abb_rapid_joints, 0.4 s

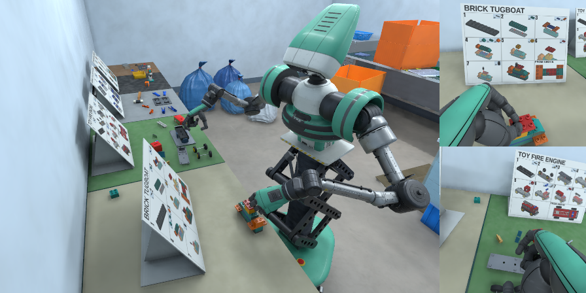R joints -10 45 31 135 49 -81 54, 430 -352 147, 20 37 -90, 85 -52 -2, 30, tips 16 15 107, 16 78 108, 6 44 74, -10 40 66, -21 39 59. L joints 14 54 -12 122 70 -55 36, 467 150 107, -7 -62 -78, -99 14 -2, 0, tips 17 -37 123, 17 -53 124, 6 -43 68, -10 -41 61, -22 -40 55. Torso joints 231. Base. Camera 955 680 754, -46 -72 -51, -84 54 0
T_ROB_R: MoveAbsJ [-10.0,45.4,31.5,135.2,48.8,-81.4,54.4], vmax, fine, tool0;
T_ROB_R: g_MoveTo 30.2;
T_ROB_R: Set_thumb [15.6,15.5,107.3];
T_ROB_R: Set_index [15.9,77.7,107.9];
T_ROB_R: Set_middle [6.3,43.5,73.9];
T_ROB_R: Set_ring [-9.8,39.8,66.0];
T_ROB_R: Set_little [-21.1,38.6,59.4];
T_ROB_L: MoveAbsJ [14.3,53.7,-11.7,122.4,69.8,-54.6,36.4], vmax, fine, tool0;
T_ROB_L: g_MoveTo 0.0;
T_ROB_L: Set_thumb [16.6,-37.0,123.5];
T_ROB_L: Set_index [16.9,-53.4,124.2];
T_ROB_L: Set_middle [6.5,-43.4,68.4];
T_ROB_L: Set_ring [-10.0,-41.1,60.8];
T_ROB_L: Set_little [-21.8,-39.6,55.1];
Set_torso [231.2];
Set_base [0.0,0.0,0.0];

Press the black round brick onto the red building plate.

T_ROB_R: MoveAbsJ [-9.9,45.5,31.4,135.1,48.8,-81.4,54.4], vmax, fine, tool0;
T_ROB_R: g_MoveTo 30.3;
T_ROB_R: Set_thumb [15.6,15.0,107.3];
T_ROB_R: Set_index [16.2,77.9,107.9];
T_ROB_R: Set_middle [6.3,43.6,73.9];
T_ROB_R: Set_ring [-9.9,39.8,66.0];
T_ROB_R: Set_little [-20.9,38.6,59.3];
T_ROB_L: MoveAbsJ [14.3,53.8,-12.1,122.4,69.4,-55.0,36.7], vmax, fine, tool0;
T_ROB_L: Set_thumb [15.5,-41.1,122.5];
T_ROB_L: Set_index [17.2,-50.2,123.7];
T_ROB_L: Set_middle [6.4,-43.3,68.9];
T_ROB_L: Set_ring [-10.1,-40.8,61.4];
T_ROB_L: Set_little [-21.5,-39.6,55.1];
Set_base [0.2,0.1,0.0];
